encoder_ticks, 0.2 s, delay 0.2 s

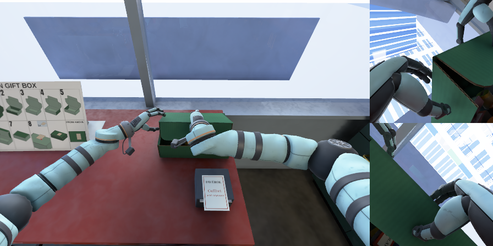R joints 67 34 -70 104 35 -98 117, 564 -36 965, 45 0 -89, 89 -1 45, 50, tips 13 8 104, 18 71 105, 3 71 105. L joints 40 40 -40 77 -27 26 72, 604 101 949, 45 -68 -57, -42 40 -81, 52, tips 13 -7 104, 18 -71 105, 4 -72 105. Torso joints 277. Base. Head 0 39. Camera 126 1 1408, 72 0 -70, 0 -100 0
2814,2433,1248,3229,2449,927,3385,50,13,8,104,18,71,105,3,71,105,2508,2501,1593,2922,1743,2342,2866,52,13,-7,104,18,-71,105,4,-72,105,277,0,0,2048,2047,2492

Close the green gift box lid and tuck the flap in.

2786,2424,1204,3229,2320,928,3440,50,12,8,105,18,70,105,3,70,105,2508,2499,1593,2919,1743,2344,2864,52,13,-7,104,18,-71,105,4,-72,105,277,0,0,2048,2048,2491
